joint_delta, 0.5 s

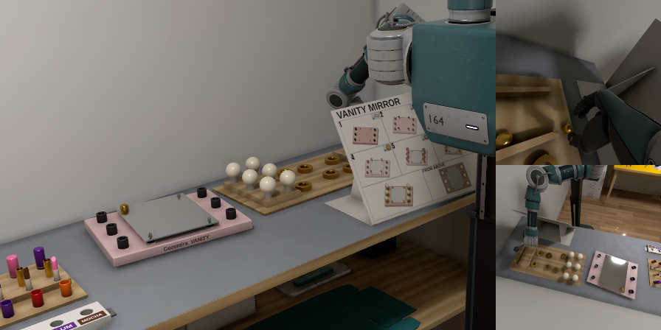R joints 86 143 -136 64 92 -77 144, -316 -574 56, 0 1 -100, -74 68 0, 32, tips 15 23 124, 24 70 125, 7 71 125, -9 40 66, -22 39 60. Torso joints 749. Base. Camera 1014 718 677, -53 -79 -32, -82 57 -7

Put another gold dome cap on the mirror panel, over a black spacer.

R502497500499499500502501t500499500m500500500r500500500l500500500 B500500500
